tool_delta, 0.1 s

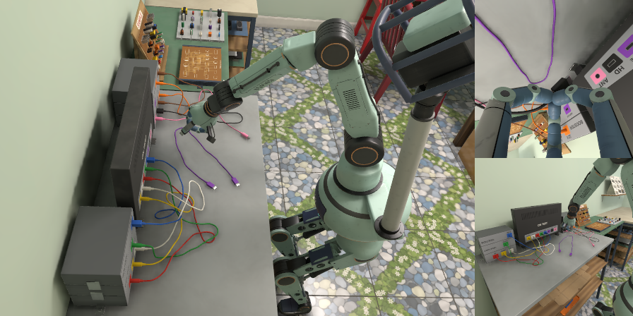R -73 1012 1077, -48 83 28, -86 -51 6, 1, tips 0 -10 133, 5 3 131, -8 6 133. Base. Camera 1123, 7 73 68, 100 -9 0

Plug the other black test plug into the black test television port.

R512508503496505517499t500505496i496497497m508494494 B500500500
